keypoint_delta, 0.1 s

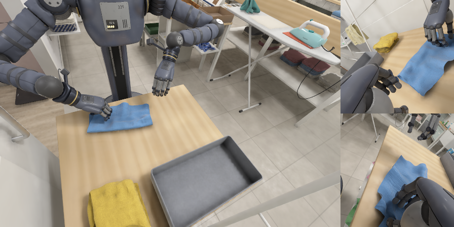R -242 569 429, 2 100 7, 98 -4 21, 28, tips 15 25 125, 21 67 126, 4 67 126, -12 68 121, -28 70 109. L -1 492 530, -10 98 -15, 22 17 96, 35, tips 15 -22 124, 21 -72 125, 4 -71 126, -12 -72 121, -28 -74 110. Base. Camera 1389, 9 77 63, 99 -12 0

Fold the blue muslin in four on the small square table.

R497501499510500503490501499t500506500i500494500m500494500r500495500l500495500 L500500500499499496501500505t500500500i500500500m500499500r500500500l500500500 B500500500
